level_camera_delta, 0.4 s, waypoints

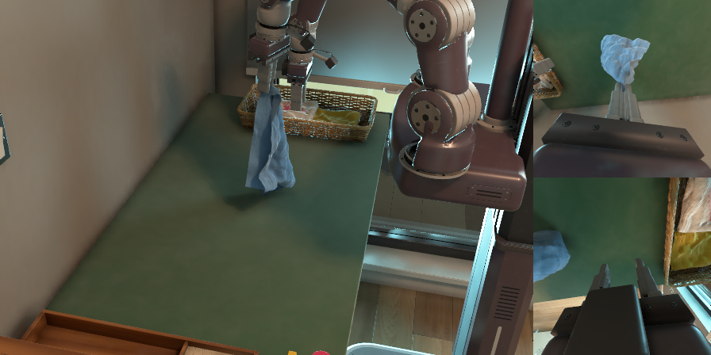R 102 779 1645, 0 100 1, 23 -1 97, 46. L 10 622 1397, -8 99 7, -56 2 -83, 3. Base. Camera 1744, 1 53 85, 100 -2 0

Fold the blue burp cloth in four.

R500500500500500500500 L500500500500500500497 B500500500
